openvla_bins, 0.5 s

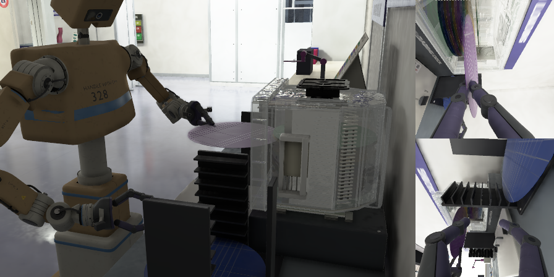R -163 199 1154, 99 -6 11, 2 96 29, 54, tips 0 -36 146, 0 35 147. L 12 -73 1442, 55 18 -82, -5 -97 -24, 0, tips 0 -23 143, 0 -34 158. Base. Camera 1455, -2 -96 -29

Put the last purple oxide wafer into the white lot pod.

107 183 76 128 156 136 110 128 128 128 128 128 128 174 136 85 128 79 114 0 128 128 128 128 128 128 128 128 128
